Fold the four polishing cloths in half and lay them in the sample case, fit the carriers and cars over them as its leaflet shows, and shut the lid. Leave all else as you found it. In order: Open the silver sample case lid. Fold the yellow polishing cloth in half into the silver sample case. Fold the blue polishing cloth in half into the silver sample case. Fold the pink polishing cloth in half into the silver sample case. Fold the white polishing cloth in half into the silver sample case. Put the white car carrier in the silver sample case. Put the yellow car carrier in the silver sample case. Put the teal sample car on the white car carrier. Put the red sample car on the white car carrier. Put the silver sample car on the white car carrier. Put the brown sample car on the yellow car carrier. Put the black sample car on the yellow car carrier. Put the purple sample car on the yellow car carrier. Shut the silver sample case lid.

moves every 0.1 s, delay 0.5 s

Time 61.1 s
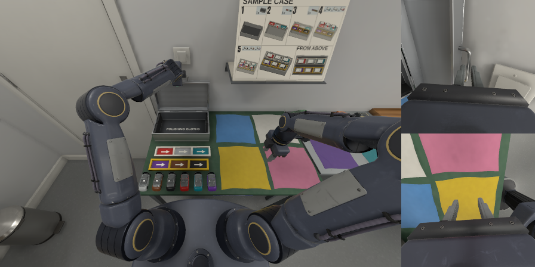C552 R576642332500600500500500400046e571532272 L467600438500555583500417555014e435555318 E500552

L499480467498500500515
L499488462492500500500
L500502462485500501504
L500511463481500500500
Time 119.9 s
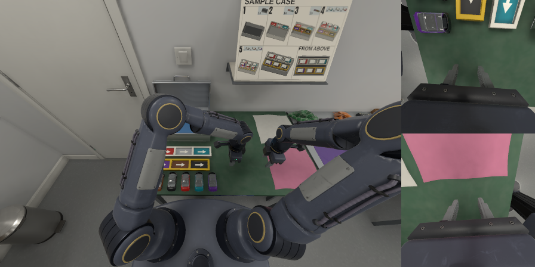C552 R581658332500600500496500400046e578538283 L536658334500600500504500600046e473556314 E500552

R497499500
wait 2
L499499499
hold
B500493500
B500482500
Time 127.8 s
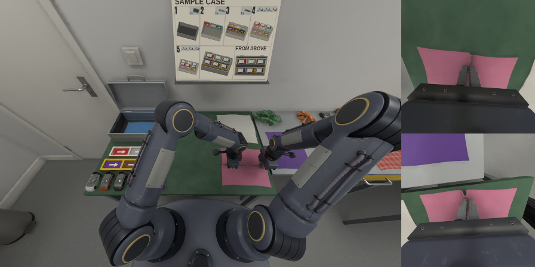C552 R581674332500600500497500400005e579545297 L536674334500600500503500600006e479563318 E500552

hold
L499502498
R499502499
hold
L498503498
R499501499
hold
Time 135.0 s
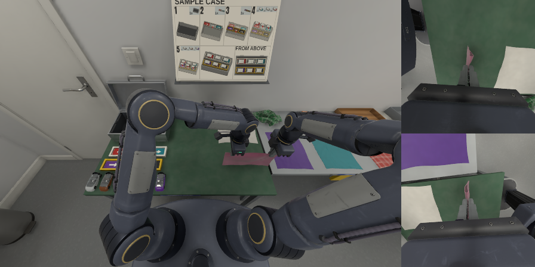C552 R580637333499600501498501400002e576533266 L534638334500600501503499600002e466547307 E500552

R477488510503499500500 L476488509503499500500
R479491509503500500500 L479492508503499500500
R482494508503500500500 L482494507
R488497505 L487496505502500500500
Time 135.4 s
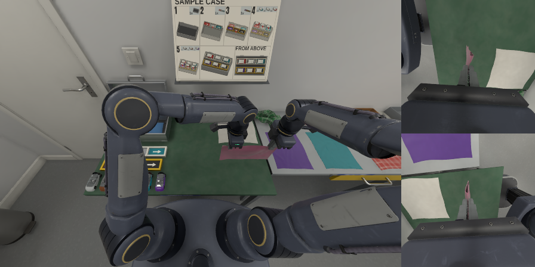C552 R574626336500600505499505400002e576533263 L528627336500600505501495600002e459542303 E500552

R492499503501499500500 L492498503
L496499500
R499499499
hold
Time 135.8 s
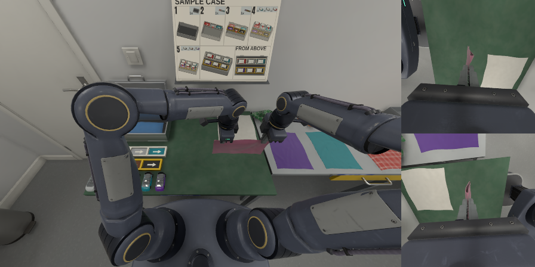C552 R565622340500600509500509400002e575533264 L519622340500600509500491600002e452540300 E500552

hold
hold
hold
hold
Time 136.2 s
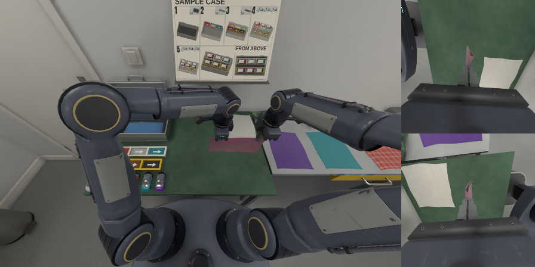C552 R562621342500599510501510401002e575533264 L516622341500599510500490599002e450539300 E500552

hold
B500501500
B500507500
B500519500
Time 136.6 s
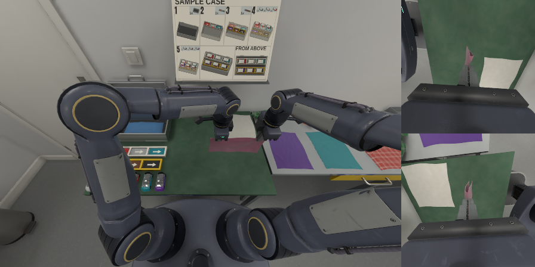C552 R562621341500599510501510401002e575533264 L516622341500599510500490599002e450539300 E500552

B500532500
B501542500
B501551500
B500558500
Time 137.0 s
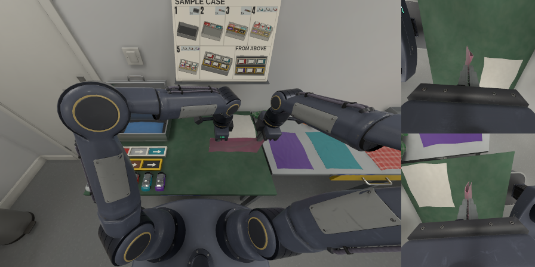C552 R562621341499599510501510401002e574533264 L516622341500599510500490599002e449539300 E500552

B500562501
B501564501
B501562500
B500558500
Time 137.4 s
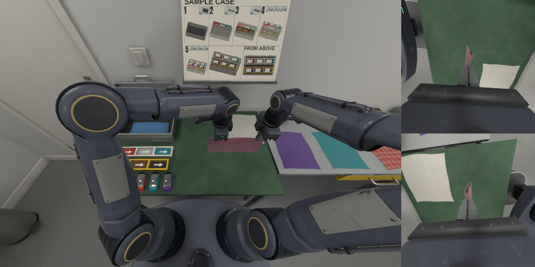C552 R561621341500599510501510401002e572533265 L515622341500599510500490599002e446539300 E500552

B500551500
B501544500
B501533501
B500521501
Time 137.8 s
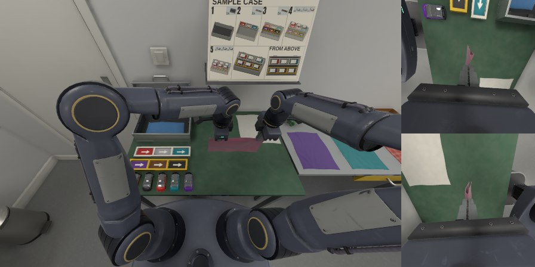C552 R562621341500599510501510401002e572533264 L516622341500599510500490599002e447539300 E500552

hold
hold
hold
hold
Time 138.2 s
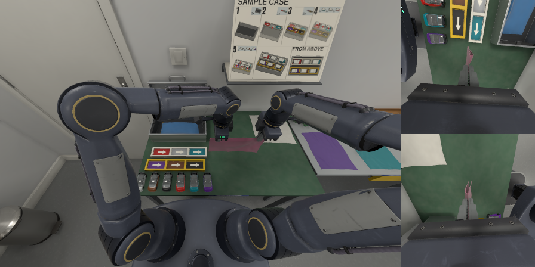C552 R562621341500599510501510401002e575533265 L516622341501599510500490599002e449539300 E500552

hold
hold
hold
hold
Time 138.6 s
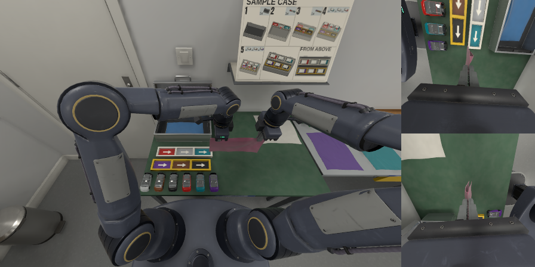C552 R562621341500599510501510401002e575533264 L516622341500599510500490599002e450539300 E500552

hold
hold
R496499500 L496499500
R491499502501500500500 L492499502501500500500
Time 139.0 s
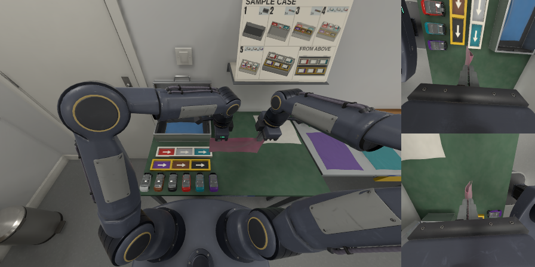C552 R562621341500599510501510401002e575533264 L516622341500599510500490599002e450539300 E500552

R485499505502500500500 L486499505502500500500
R481499507503500500500 L480499507503500500500
R475498510503500500500 L474498511503500500500
R470498512504500500500 L470498513504500500500
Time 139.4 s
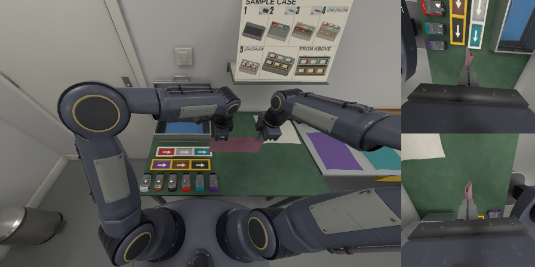C552 R562621341500599510501510401002e575533265 L516622341500599510500490599002e450539300 E500552

R467499514504500500500 L467498515504500500500
R466499515504500500500 L466498515504500501500
R466499517505501500500 L466498517504500501500
R467499517505500500500 L467499517504500500500
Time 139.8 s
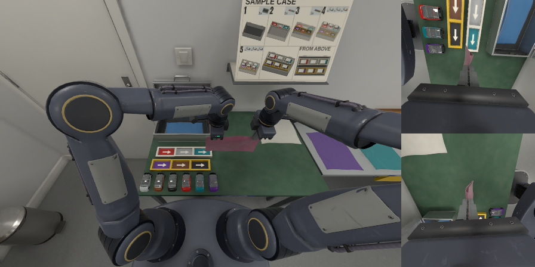C552 R555621344500599513500513401002e574533268 L509622344500599513500487599002e444538297 E500552

R467499517504500500500 L467499517504500500500
R467500518503500500500 L467500518504500500500
R467500519503500500500 L467500519503500500500
R468500519503500500500 L468500519503500500500
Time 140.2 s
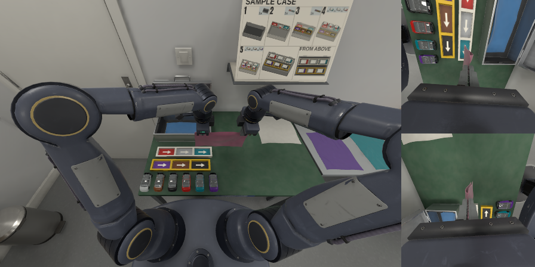C552 R541621351500598519500519402002e571533276 L495621351500598519500481598002e437536294 E500552

R468500520503500500500 L469500520503500500500
R469500521503500500500 L470500521503500500500
R469500521503500500500 L469500521503499501500
R469500522503500500500 L468499522
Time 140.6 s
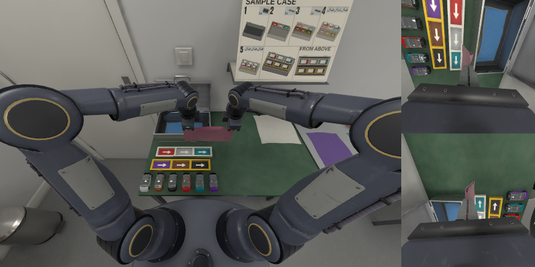C552 R527621359500597524500524403002e565534286 L481621359500597524500476597002e430536291 E500552

R468499523503500500500 L467499523502500500500
R469499524503500501500 L470499523503500500500
R474499525503500501500 L475498525503500500500
R480499527503500500500 L480499527503500500500
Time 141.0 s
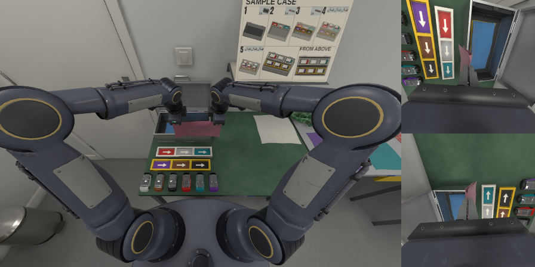C552 R513621369501596527500527404002e556537296 L467621369500596528500472596002e426537291 E500552

R488500531504499500500 L487501531504500500500
R493502535505499500500 L492501535505500500500
R496504536505500500500 L495503536505500501500
R497506537505500500500 L497506536505500501500
